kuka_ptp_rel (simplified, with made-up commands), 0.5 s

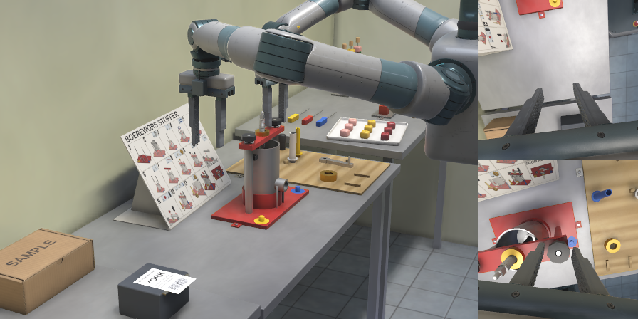R joints 115 23 -120 96 -68 69 84, 622 -110 238, 0 0 -100, -36 -93 0, 52. L joints 121 54 -115 99 -73 87 -51, 598 370 314, 0 0 -100, -100 3 0, 57. Torso joints 705. Camera -261 1982 884, 41 -85 -32, -90 -43 0

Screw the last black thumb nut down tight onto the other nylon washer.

R: PTP_REL {A1 -4.34, A2 1.81, A3 6.66, A4 -0.16, A5 -4.14, A6 5.08, A7 -57.93}
